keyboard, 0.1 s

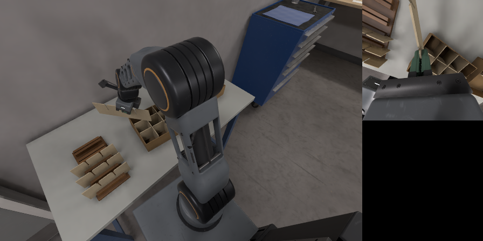R -226 519 459, -30 94 13, 19 -8 98, 2. Base. Camera 698, 0 79 61, 100 0 0

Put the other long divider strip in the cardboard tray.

> d14 r1 w10 e6 x2
